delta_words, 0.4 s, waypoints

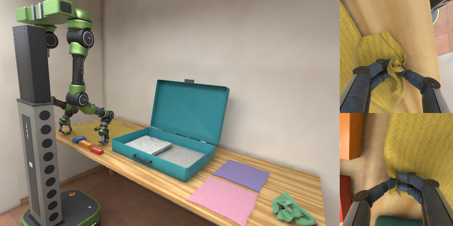R -490 622 1440, 1 100 3, 26 -4 97, 0, tips 0 -8 142, 12 9 143, -12 8 142. L -883 622 1618, 2 100 2, -86 3 -50, 0, tips 0 6 140, 12 -10 143, -12 -9 142. Base. Camera 636, 1 23 97, 100 -6 0

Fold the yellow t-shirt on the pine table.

R down 1 away 2 tipaway 0 open 1t500522487i500482492m500484493 L right 3 down 1 away 1 tipaway 0t500480489i500518492m500517493 B500500500
